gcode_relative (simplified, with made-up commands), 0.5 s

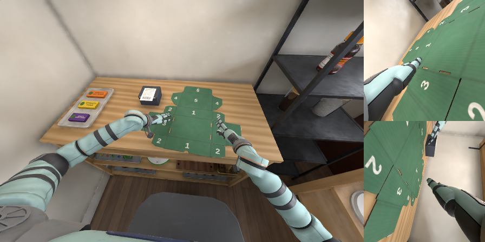R 455 -192 884, 67 -44 -60, 65 74 18, 25, tips 47 87 62, 22 120 81, 3 129 85. L 506 171 813, 9 -6 -99, -86 51 -11, 24, tips 47 -87 62, 22 -120 81, 3 -127 88. Base. Head 6 46. Camera 132 8 1370, 60 7 -79, 10 -99 -1

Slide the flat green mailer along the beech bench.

T1 G91 G1 X8.0 Y-29.9 Z-54.4 A25.6 B25.2 C-15.4 S25.3
T2 G91 G1 X0.0 Y0.0 Z0.0 A0.0 B0.0 C0.0 S23.9
